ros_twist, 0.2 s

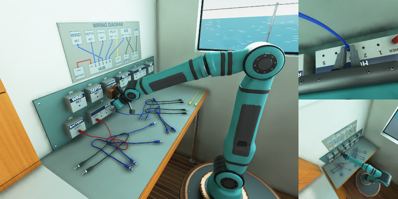R 723 106 67, 71 0 -71, 0 100 0, 11. Camera 107 696 531, 47 -76 -44, -86 -51 -4

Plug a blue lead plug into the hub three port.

twist: {linear: {x: 0.022, y: 0.001, z: -0.001}, angular: {x: 0.00, y: 0.00, z: 0.00}}
gripper: {position: 0.000}
